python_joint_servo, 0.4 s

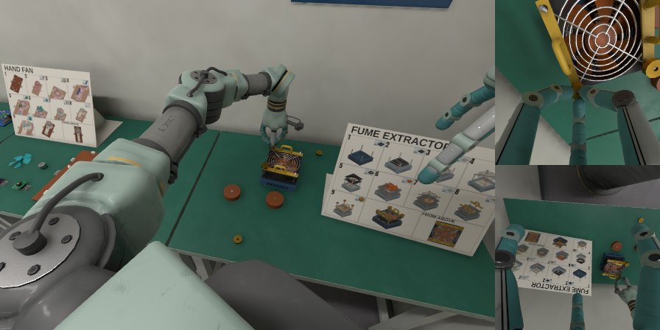R joints 117 20 -85 92 -109 128 121, 448 -56 433, 0 0 -100, 0 100 0, 142, tips 0 -82 147, 71 41 147, -71 41 147. L joints 86 33 -103 45 -109 92 -165, 638 363 108, 0 0 -100, -87 -50 0, 11, tips 0 12 145, 11 -9 145, -14 -5 145. Torso joints 390. Base. Head 38 46. Camera 90 50 646, 54 43 -72, 62 -79 0
right.servo_j([2.045, 0.345, -1.482, 1.610, -1.908, 2.238, 2.109])
right.gripper.move(0.142)
right.move_thumb(0.000, -0.082, 0.147)
right.move_index(0.071, 0.041, 0.147)
right.move_middle(-0.071, 0.041, 0.147)
left.servo_j([1.502, 0.573, -1.795, 0.792, -1.902, 1.600, -2.887])
left.gripper.move(0.011)
left.move_thumb(0.000, 0.012, 0.145)
left.move_index(0.011, -0.009, 0.145)
left.move_middle(-0.014, -0.005, 0.145)
torso.move(0.390)
base.move(0.000, 0.000, 0.000)
head.move(0.663, 0.804)

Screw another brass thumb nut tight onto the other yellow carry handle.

right.servo_j([2.046, 0.346, -1.481, 1.612, -1.908, 2.239, 2.110])
left.servo_j([1.487, 0.584, -1.737, 0.809, -1.961, 1.632, -2.394])
left.gripper.move(0.028)
left.move_thumb(0.000, 0.024, 0.146)
left.move_index(0.021, -0.012, 0.146)
left.move_middle(-0.021, -0.012, 0.146)
